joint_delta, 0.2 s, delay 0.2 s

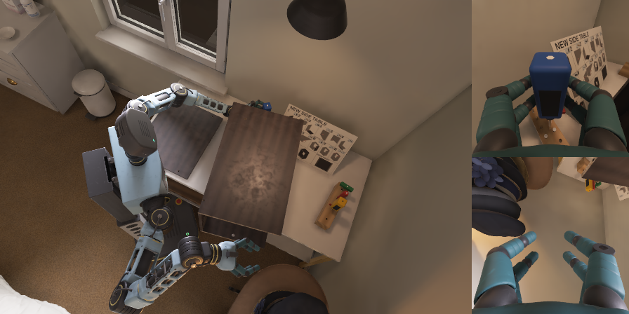R joints 85 127 -32 130 99 -75 -58, 332 -473 1420, 82 -30 -50, 34 94 0, 40, tips 18 -28 131, 19 28 131, -19 29 131, -19 -28 131. L joints 57 36 -84 56 135 20 35, 745 280 972, 96 -8 -26, -8 -100 -1, 34, tips 18 25 130, 19 -26 130, -19 -25 131, -19 25 130. Torso joints 811. Base. Camera 171 -523 2448, 20 36 -91, 95 -32 8

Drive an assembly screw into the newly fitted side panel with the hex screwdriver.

R501501499500500500500501t500499500i500500500m500500500r500500500 L491485504494493511503485t500464483i501554456m501554454r501447459 B500500500
